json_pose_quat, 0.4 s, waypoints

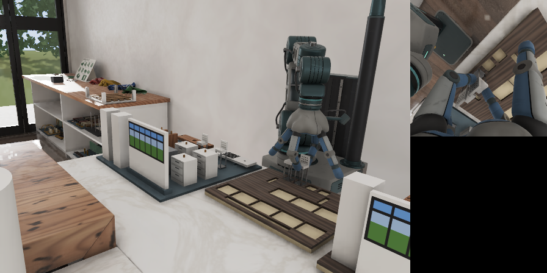R 347 205 79, 0 0 -100, 100 0 0, 23, tips 0 -19 157, 109 0 151, 0 22 157, -109 0 151. Base. Camera 1131 688 404, -63 -73 -28, -76 65 3
{"arm": {"position": [0.347, 0.205, 0.079], "rotation": [0.001, 0.709, 0.706, -0.001], "gripper": 0.023, "thumb": [0.000, -0.019, 0.157], "index": [0.109, 0.000, 0.151], "middle": [0.000, 0.022, 0.157], "ring": [-0.109, 0.000, 0.151]}, "base": [0.000, 0.000, 0.000]}

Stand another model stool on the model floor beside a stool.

{"arm": {"gripper": 0.030, "thumb": [0.000, -0.024, 0.157], "index": [0.109, 0.000, 0.150], "middle": [0.000, 0.027, 0.157], "ring": [-0.109, 0.000, 0.150]}}
